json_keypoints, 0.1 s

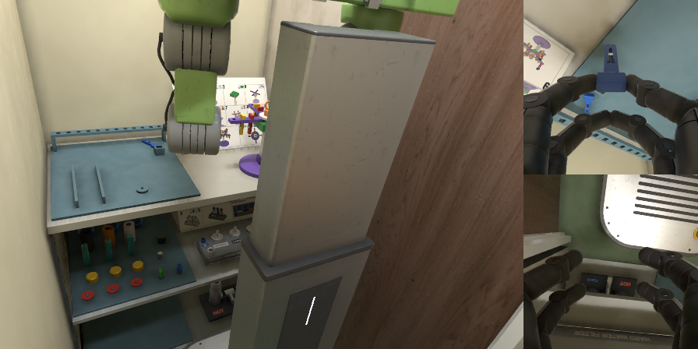R 215 -186 610, -21 0 -98, -17 99 3, 50, tips 18 -33 147, 18 33 147, -18 33 147, -18 -33 147. L 553 93 1013, 22 17 -96, -65 76 -1, 19, tips 19 18 146, 18 -17 146, -18 -5 141, -18 5 142. Base. Camera -535 403 1469, 74 -46 -49, -46 -88 13
{"right": {"points": [239.8, -185.2, 727.3, 220.6, -220.0, 608.8, 208.8, -151.1, 611.1], "thumb": [18.1, -32.7, 146.7], "index": [18.4, 33.2, 146.7], "middle": [-18.4, 33.2, 146.6], "ring": [-18.4, -33.0, 146.8]}, "left": {"points": [526.9, 71.8, 1128.5, 540.6, 107.6, 1013.1, 565.9, 77.8, 1013.4], "thumb": [18.5, 17.8, 146.1], "index": [18.4, -17.3, 146.0], "middle": [-18.4, -5.0, 141.4], "ring": [-18.4, 4.9, 141.6]}, "base": [0.0, 0.0, 0.000]}

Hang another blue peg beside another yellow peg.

{"right": {"points": [239.8, -185.5, 727.3, 220.7, -220.5, 608.7, 208.9, -151.3, 611.0], "index": [18.4, 32.9, 146.6], "middle": [-18.4, 33.0, 146.6], "ring": [-18.4, -33.9, 146.5]}, "left": {"points": [537.8, 17.0, 1173.8, 560.3, 44.3, 1058.5, 573.3, 23.3, 1058.7], "thumb": [18.5, -11.5, 131.4], "index": [18.4, 20.9, 124.0], "middle": [-18.4, 18.6, 127.1], "ring": [-18.4, -18.7, 127.2]}, "base": [-0.2, 0.1, 0.000]}
